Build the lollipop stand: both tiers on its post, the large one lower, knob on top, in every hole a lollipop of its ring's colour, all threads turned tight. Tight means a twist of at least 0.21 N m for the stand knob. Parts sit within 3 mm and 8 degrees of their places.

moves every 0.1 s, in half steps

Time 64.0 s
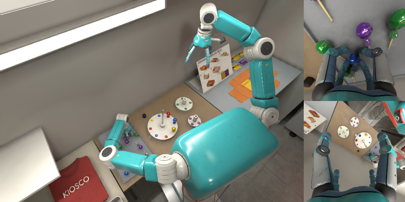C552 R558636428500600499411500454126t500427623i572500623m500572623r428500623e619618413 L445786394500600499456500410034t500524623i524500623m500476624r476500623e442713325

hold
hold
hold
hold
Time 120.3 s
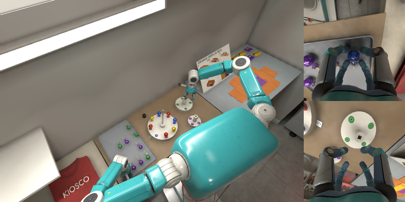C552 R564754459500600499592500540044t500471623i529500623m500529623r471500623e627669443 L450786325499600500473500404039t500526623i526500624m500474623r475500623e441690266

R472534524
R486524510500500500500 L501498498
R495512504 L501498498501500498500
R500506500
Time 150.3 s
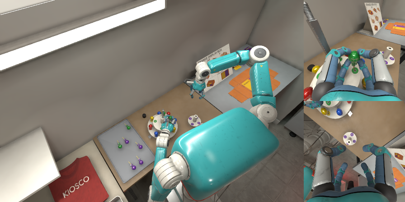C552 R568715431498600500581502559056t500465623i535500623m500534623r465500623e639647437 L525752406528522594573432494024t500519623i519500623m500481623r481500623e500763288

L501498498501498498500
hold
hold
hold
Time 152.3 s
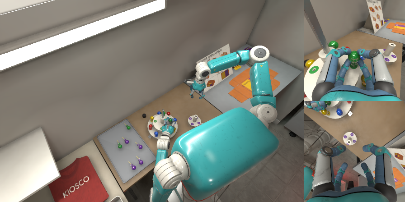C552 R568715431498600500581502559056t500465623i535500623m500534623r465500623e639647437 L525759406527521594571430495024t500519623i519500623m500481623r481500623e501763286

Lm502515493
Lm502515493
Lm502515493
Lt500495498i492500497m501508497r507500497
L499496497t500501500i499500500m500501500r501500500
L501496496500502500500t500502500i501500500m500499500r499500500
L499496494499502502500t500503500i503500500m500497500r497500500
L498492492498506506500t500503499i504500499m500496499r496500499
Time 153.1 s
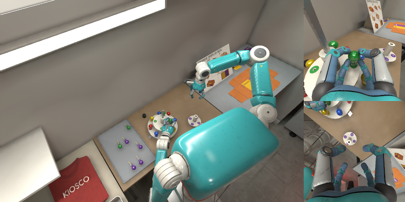C552 R568715431498600500581502559056t500465623i535500623m500534623r465500623e639647437 L525759405528522593571430495029t500521624i521500624m500479624r479500623e500762285

L495490487499510509500t500505499i506500499m500494499r494500499
L491490482498516513500t500504500i504500500m500496500r495500500
L487488479498520518500r497500501
L483484479497524519500
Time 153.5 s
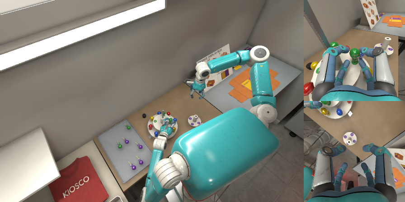C552 R568715431498600500581502559056t500465623i535500623m500534623r465500623e639647437 L523757402536526590577437488038t500525623i526500623m500474623r474500623e488759285

L477482477494530523500
L468482476495534525500e359424526
L460484478495538528500e355400532
L450486481494542530500e362374540
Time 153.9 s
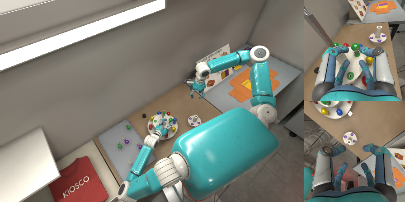C552 R568715431498600500581502559056t500465623i535500623m500534623r465500623e639647437 L517754396551538577582452469038t500526623i526500624m500474624r474500623e459744291

L439488487495546533500e379356544
L424492495494546534500e409364542
L412496501494546537500e444398537
L408500508496548538500
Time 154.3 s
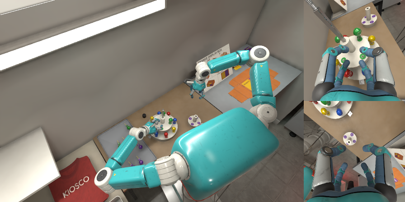C552 R568715431498600500581502559056t500465623i535500623m500534623r465500623e639647437 L504753395561554559579469447038t500526623i526500624m500474624r474500623e439716299

L405502513496550538500
L401506518496550541500
L401512522495548543500
L400518527495546543500
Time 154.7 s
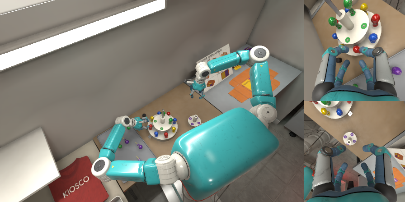C552 R568715431498600500581502559056t500465623i535500623m500534623r465500623e639647437 L479756398558576531557490419038t500526623i526500624m500474624r474500623e437709310

L403522529496544545500
L408524529496542548500
L416526528495542547500
L427528526495542547500
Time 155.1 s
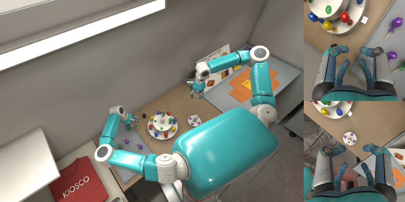C552 R568715431498600500581502559056t500465623i535500623m500534623r465500623e639647437 L458762404536592512529501404038t500526623i526500624m500474624r474500623e439705325

L438530523495542547500
L454528517494538542500
L473522511494532534500
L488516504497524527500
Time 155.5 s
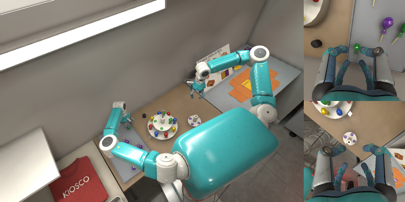C552 R568715431498600500581502559056t500465623i535500623m500534623r465500623e639647437 L447769408509600501500501400038t500526623i526500624m500474624r474500623e443703336

L497510501499516516500
L500504500499510509500
hold
L501498498501502503500
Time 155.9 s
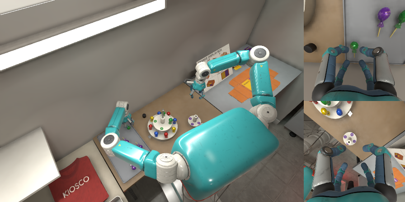C552 R568715431498600500581502559056t500465623i535500623m500534623r465500623e639647437 L446770408500600499491499400038t500526623i526500624m500474624r474500623e444703337

hold
hold
hold
L501514498
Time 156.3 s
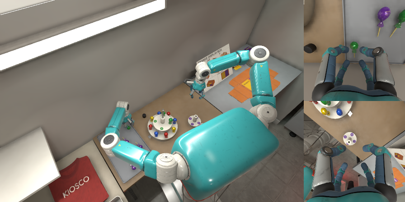C552 R568715431498600500581502559056t500465623i535500623m500534623r465500623e639647437 L446771408499600500491499400038t500526623i526500624m500474624r474500623e444703337

L501534498501498498500
L501550498
L501554498
L501544498e510516509
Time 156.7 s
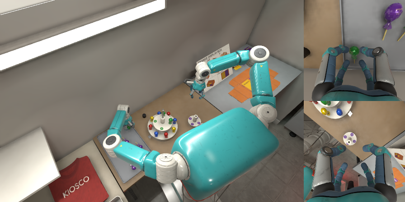C552 R568715431498600500581502559056t500465623i535500623m500534623r465500623e639647437 L446781408500600500491500400038t500526623i526500624m500474624r474500623e446708338

L501530498
L500514500
L501506498
L501500498
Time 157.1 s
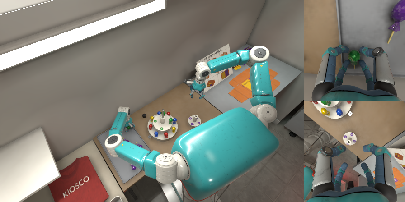C552 R568715431498600500581502559056t500465623i535500623m500534623r465500623e639647437 L446785408500600500491500400038t500526623i526500624m500474624r474500623e447710339

hold
hold
Lt500495500i495500500m500505500r505500500
Lt500494500i494500500m500506500r506500500
Lt500494500i494500500m500506500
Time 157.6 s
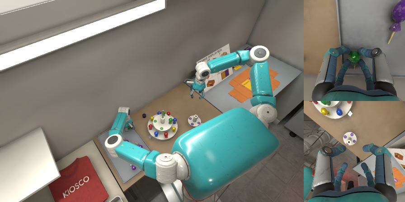C552 R568715431498600500581502559056t500465623i535500623m500534623r465500623e639647437 L447786408500600500491500400030t500521623i522500624m500478624r478500624e447710339

Lt500494500i494500500m500506500r506500500
Lt500494500i494500500m500506500r506500500
Lt500499499i498500499m500502499r506500499
Lt500495497i492500496m500508496r506500497
Lt500490494i485500492m500515492r513500493
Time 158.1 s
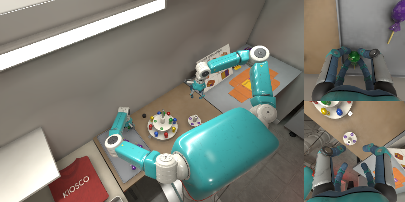C552 R568715431498600500581502559056t500465623i535500623m500534623r465500623e639647437 L447786408500600500491500400026t500520624i521500624m500480624r481500624e447710339

Lt500486493i480500490m500520490r517500490
Lt500487494i481500491m500519491r517500491
L501496498
L501488498498498496500m500518491
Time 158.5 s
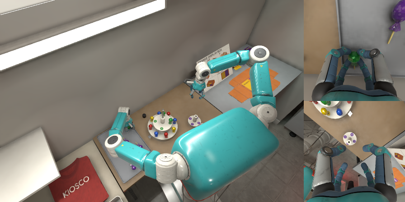C552 R568715431498600500581502559056t500465623i535500623m500534623r465500623e639647437 L447786408500600500491500400024t500518623i519500623m500481623r482500623e447710339

L503478499494496491500
L509460497488492485500
L519446493484488477500
L539428488481484468500
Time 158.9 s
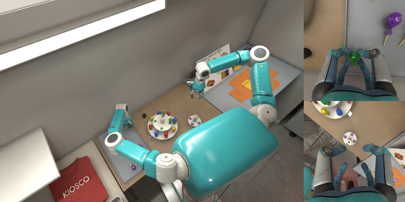C552 R568715431498600500581502559056t500465623i535500623m500534623r465500623e639647437 L448780407509599494496494400024t500518623i519500623m500481623r482500623e447707341

L561418481476482460500
L576418477476480460500
L586426476476480460500t500486493i479500489m500521489r519500490
L593436476476482460500
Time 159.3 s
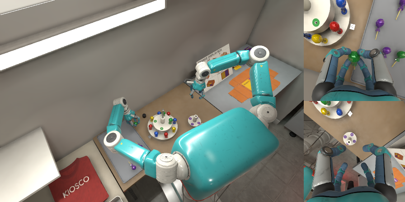C552 R568715431498600500581502559056t500465623i535500623m500534623r465500623e639647437 L463763404538590481506478403024t500518623i519500623m500481623r482500623e447705342

L598444480476484460500
L603452480475484459500e506518499
L604460478473484458500
L604472481471484457500
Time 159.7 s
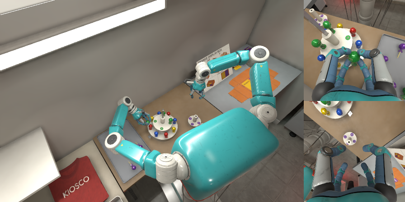C552 R568715431498600500581502559056t500465623i535500623m500534623r465500623e639647437 L488750398569566472507455411024t500518623i519500623m500481623r482500623e448709341

L599484485470486455500
L583498488473486458500
L561510493475486462500
L538514494481490470500
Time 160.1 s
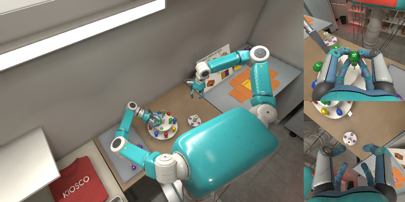C552 R568715431498600500581502559056t500465623i535500623m500534623r465500623e639647437 L506749396589535470499436423024t500518623i519500623m500481623r482500623e453721341

L519514496486492478500
L509510497490494486500
L504506498496496492500
L501502498498498496500
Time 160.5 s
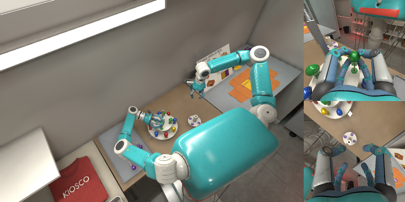C552 R568715431498600500581502559056t500465623i535500623m500534623r465500623e639647437 L509751396593522472494431428024t500518623i519500623m500481623r482500623e456726340

hold
hold
L501498498
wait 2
L501500498503500499500
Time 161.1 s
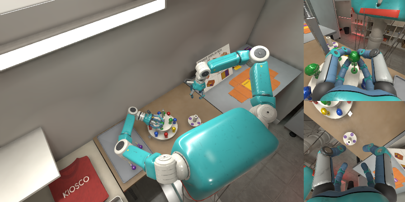C552 R568715431498600500581502559056t500465623i535500623m500534623r465500623e639647437 L509752396594521472494430428024t500518623i519500623m500481623r482500623e457726340

L499504497
L499506497503502499500
L501508498
L501508498502500501500
